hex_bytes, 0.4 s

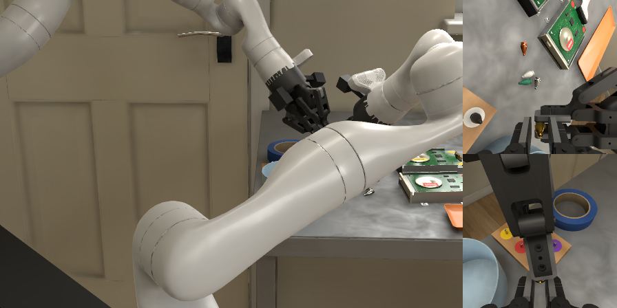R 207 526 1431, -49 68 55, 75 0 66, 10. L 180 512 1461, 57 72 -39, 49 -68 -55, 17. Camera 633, 0 36 93, 100 1 0

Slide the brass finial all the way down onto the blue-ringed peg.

800800800800800800EAC800800800800800800EB5
